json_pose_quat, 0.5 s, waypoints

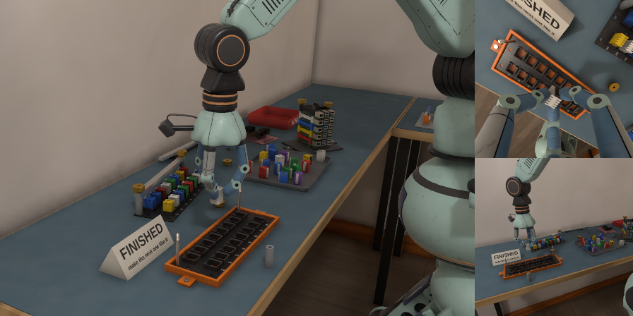R 346 379 111, 0 0 -100, 13 -99 0, 17, tips 0 -15 147, 15 9 146, -15 9 147. Base. Camera -42 1105 465, 41 -85 -34, -89 -45 5
{"arm": {"position": [0.346, 0.379, 0.111], "rotation": [0.002, 0.998, 0.067, 0.000], "gripper": 0.017, "thumb": [0.000, -0.015, 0.147], "index": [0.015, 0.009, 0.146], "middle": [-0.015, 0.009, 0.147]}, "base": [0.000, 0.000, 0.000]}

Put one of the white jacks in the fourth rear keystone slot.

{"arm": {"position": [0.346, 0.392, 0.048], "rotation": [-0.004, 1.000, 0.002, 0.001], "gripper": 0.002, "thumb": [0.000, -0.008, 0.143], "index": [0.005, 0.003, 0.142], "middle": [-0.005, 0.003, 0.142]}}
